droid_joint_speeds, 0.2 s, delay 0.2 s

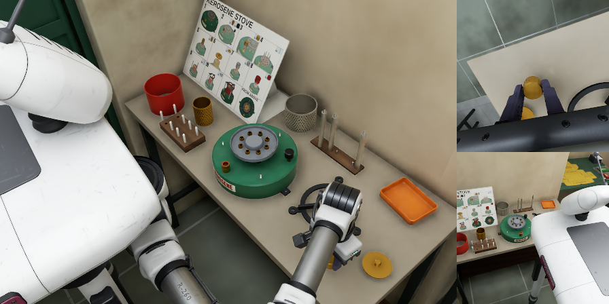R joints 97 90 -86 124 -88 93 -152, 566 -233 864, 0 0 -100, 2 100 0, 31. Torso joints 582. Base. Camera 152 -546 1773, 34 59 -73, 82 -56 -8

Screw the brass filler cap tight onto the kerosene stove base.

[-0.27, 0.04, 0.12, 0.30, 0.16, 0.02, -0.12, 0.80, 0.000, 0.000, 0.000, 0.00]
